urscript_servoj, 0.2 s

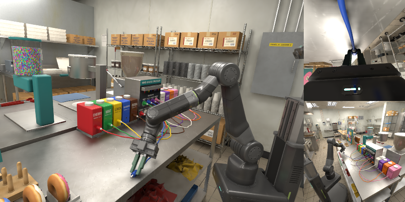R joints -19 36 79 50 45 -81, 598 274 17, 24 66 -71, -94 34 0, 16. Torso joints 340. Base. Camera 508 891 471, 7 -97 -25, -99 -9 7
servoj([-0.3369, 0.6272, 1.3759, 0.8790, 0.7897, -1.4187])
rq_move(217)
set_torso([0.340])
set_base([0.000, 0.000, 0.0000])

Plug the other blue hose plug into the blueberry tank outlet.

servoj([-0.3386, 0.6158, 1.3725, 0.8665, 0.7950, -1.3973])
rq_move(254)
set_base([0.000, 0.000, 0.0001])
